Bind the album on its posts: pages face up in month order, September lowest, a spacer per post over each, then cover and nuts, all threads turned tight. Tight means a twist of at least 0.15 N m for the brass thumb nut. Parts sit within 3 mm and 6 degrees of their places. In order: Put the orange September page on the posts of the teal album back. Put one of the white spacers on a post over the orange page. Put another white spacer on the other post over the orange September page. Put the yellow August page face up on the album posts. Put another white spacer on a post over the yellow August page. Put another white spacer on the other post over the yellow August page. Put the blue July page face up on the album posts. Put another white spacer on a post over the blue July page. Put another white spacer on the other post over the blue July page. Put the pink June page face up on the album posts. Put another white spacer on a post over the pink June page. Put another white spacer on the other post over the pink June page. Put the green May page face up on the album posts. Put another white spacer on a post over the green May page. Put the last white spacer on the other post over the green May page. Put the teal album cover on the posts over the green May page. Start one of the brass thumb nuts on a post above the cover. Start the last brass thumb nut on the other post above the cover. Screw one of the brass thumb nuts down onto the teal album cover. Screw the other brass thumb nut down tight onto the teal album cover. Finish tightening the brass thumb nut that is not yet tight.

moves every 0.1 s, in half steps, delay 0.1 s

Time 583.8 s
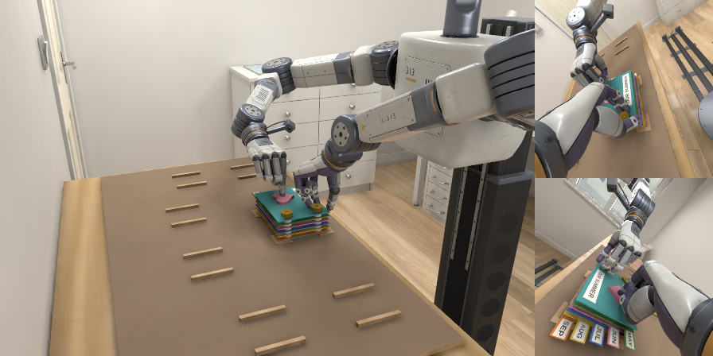C523 R505611495517586452529449419000t521544581i517551625m506543575r490540566l478539560e507568614 L525612480498600504559504420022t533471623i524435625m506433625r490459563l479460556e579528396

Lt482509502i500492501r500500502l500500502
Lt487502500i500498500
Lt495498500i500501501m500500501
Lt500497499r500500502l500500501e500506497
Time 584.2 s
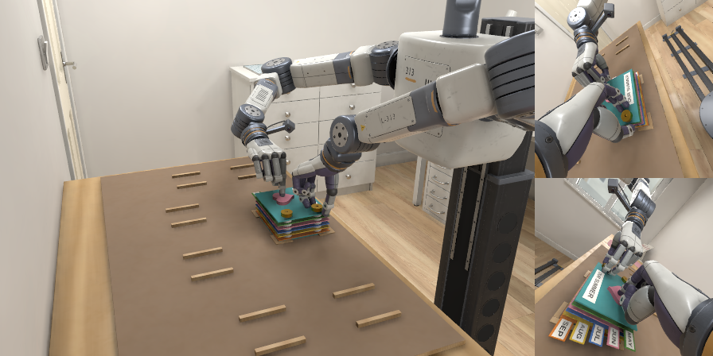C523 R504611495517586452529449419000t521544581i517550625m506543575r490540566l478539560e507568614 L524612479498600503559504420032t513477624i524430626m506431625r490459564l478460558e579528396

Lt502498500i500502500e502516493
hold
Lm500499499l501501501e502514496
L499502498499504498500
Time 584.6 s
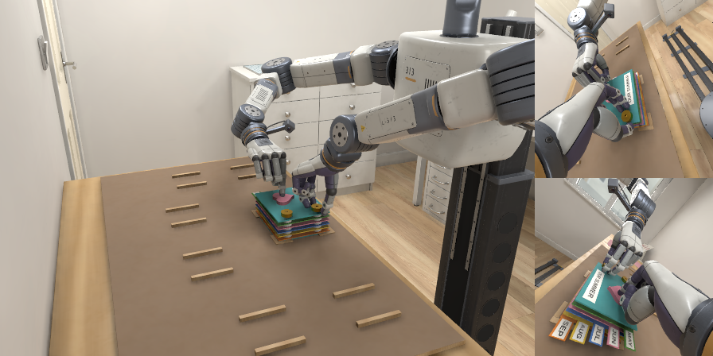C523 R504611495517586452529449419000t521544581i517550625m506543575r490540566l478539560e507568614 L524612479498600503559504419030t515476624i524431625m506431625r490459566l479461559e580531395

L497502500500508500500
hold
hold
Li500499500
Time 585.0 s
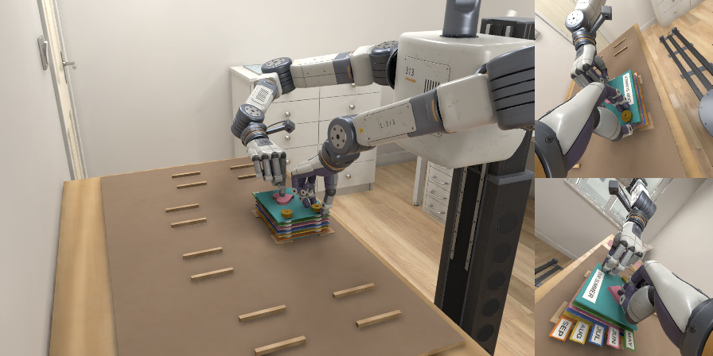C523 R504611495517586452529449419000t521544581i517550625m506543575r490540566l478539560e507568614 L524612479498600504556504417030t515475624i524431625m506430625r491459566l479461560e580531395

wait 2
L499500498
Lt500494500i500505501m500505501
Lt500489500i500511500m500511500
Lt500497500i500504500m500503500
L499502498t501492498i499503499m500502499r500500499l500500499
Lt502483494i498506497m500504497r499500497l500500498
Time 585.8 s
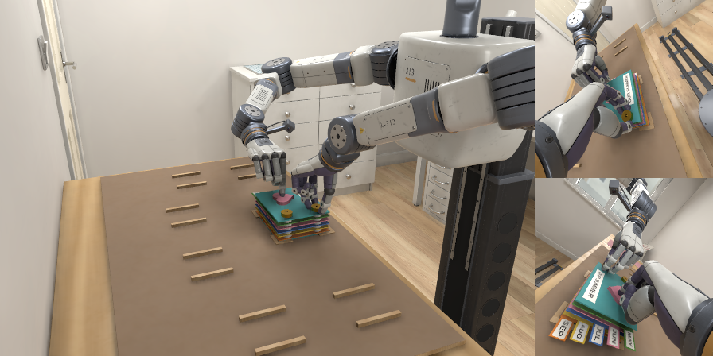C523 R504611495517586452529449419000t521544581i517550625m506543575r490540566l478539560e507568614 L524612479498600503556504417019t515470624i524436626m506436625r490459565l479461559e580531395

Lt503474490i498512495m499510495l501500497
L497502500499502498500r500500497
L497500500499508498500t503476491i498514496m500509497r500500497l501500497
L497500500500516500500i498514496
